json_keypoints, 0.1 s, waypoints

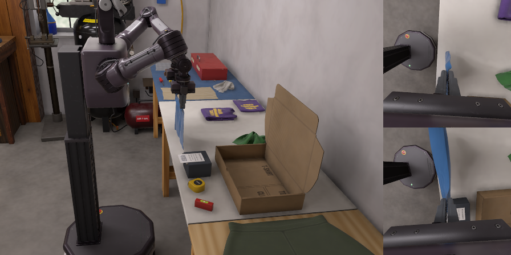R 396 -56 267, 0 0 -100, 100 1 0, 2. L 395 146 267, 0 0 -100, 100 1 0, 3. Base. Camera 157 -1594 902, 17 89 -43, 99 -17 4
{"right": {"points": [396.3, -55.9, 386.5, 384.9, -55.7, 266.6, 407.2, -55.5, 266.5]}, "left": {"points": [395.0, 145.8, 386.7, 406.8, 146.2, 266.7, 383.9, 146.1, 266.6]}, "base": [0.0, 0.0, 0.000]}

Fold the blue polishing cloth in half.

{"right": {"points": [396.2, -56.0, 386.6, 385.8, -55.8, 266.6, 406.3, -55.7, 266.6]}, "left": {"points": [394.5, 145.2, 385.8, 405.8, 145.9, 265.9, 384.4, 145.6, 265.8]}, "base": [-0.2, -0.7, 0.000]}
